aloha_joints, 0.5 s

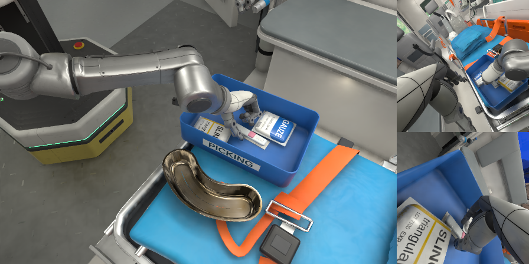R joints 69 9 -62 49 73 -41 -53, 812 97 459, 46 -2 -89, 2 100 -1, 23, tips 14 24 134, 16 78 135, 7 47 81, -11 44 72. L joints 60 53 -40 121 52 -98 65, 651 199 719, 0 0 -100, -100 0 0, 104, tips 9 10 133, 25 -112 135, 6 -113 135, -11 -113 131. Torso joints 343. Camera 959 -301 1055, -34 44 -83, 81 58 -2
[1.047, 0.927, -0.705, 2.113, 0.909, -1.711, 1.140, 1.00, 0.009, 0.010, 0.133, 0.025, -0.112, 0.135, 0.006, -0.113, 0.135, -0.011, -0.113, 0.131, 1.199, 0.165, -1.080, 0.863, 1.275, -0.709, -0.924, 0.22, 0.014, 0.024, 0.134, 0.016, 0.078, 0.135, 0.007, 0.047, 0.081, -0.011, 0.044, 0.072, 0.343]

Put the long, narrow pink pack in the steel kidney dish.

[1.047, 0.927, -0.705, 2.113, 0.909, -1.710, 1.139, 1.00, 0.009, 0.010, 0.133, 0.025, -0.112, 0.135, 0.006, -0.113, 0.135, -0.011, -0.113, 0.131, 1.197, 0.160, -1.079, 0.851, 1.279, -0.705, -0.934, 0.10, 0.016, 0.031, 0.134, 0.017, 0.069, 0.135, 0.007, 0.046, 0.080, -0.010, 0.044, 0.071, 0.343]
